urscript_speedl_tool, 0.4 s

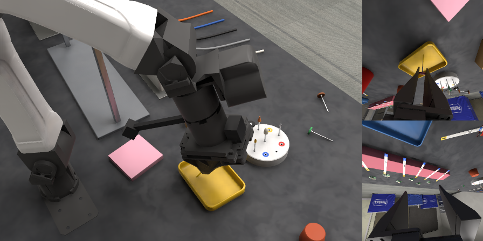R 315 419 -10, 28 79 55, -91 4 42, 75. L 3 507 370, 30 95 -4, 34 -7 94, 16. Camera 552, -6 73 69, 100 8 0

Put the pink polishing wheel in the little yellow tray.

speedl(in_tool([0.000, 0.000, 0.000, 0.00, 0.00, 0.00]), a=5) # right
rq_move(0) # right
speedl(in_tool([-0.025, 0.005, 0.054, 0.00, -0.02, 0.02]), a=5) # left
rq_move(205) # left
